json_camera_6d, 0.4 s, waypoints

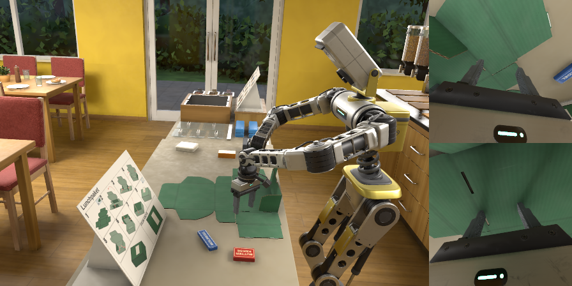R 151 193 1660, -18 92 34, 1 34 -94, 70. L 111 245 1403, -6 93 37, -75 20 -63, 70. Base. Camera 762, 3 -94 -34
{"right": {"position": [0.151, 0.193, 1.660], "rotation": [0.983, 0.168, 0.071, 0.009, 0.344, -0.939], "gripper": 0.070}, "left": {"position": [0.111, 0.245, 1.403], "rotation": [0.660, 0.313, -0.683, -0.749, 0.200, -0.632], "gripper": 0.070}, "base": [0.000, 0.000, 0.000]}

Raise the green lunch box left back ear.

{"right": {"position": [0.152, 0.195, 1.662], "rotation": [0.984, 0.164, 0.072, 0.011, 0.344, -0.939], "gripper": 0.070}, "left": {"position": [0.072, 0.252, 1.401], "rotation": [0.949, 0.163, -0.271, -0.313, 0.369, -0.875], "gripper": 0.070}, "base": [0.000, 0.000, 0.000]}
